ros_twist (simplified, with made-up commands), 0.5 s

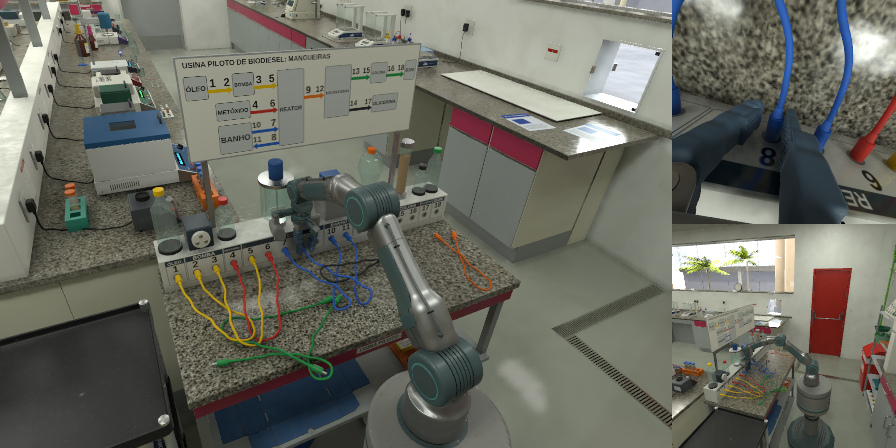R 700 148 55, 5 0 -100, -11 99 0, 27. Base. Camera -457 469 962, 78 -30 -55, -33 -94 4

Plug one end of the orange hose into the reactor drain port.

twist: {linear: {x: -0.034, y: -0.064, z: 0.094}, angular: {x: 0.03, y: 0.00, z: -0.08}}
gripper: {position: 0.027}
cmd_vel: {linear: {x: 0.000, y: 0.000}, angular: {z: 0.000}}
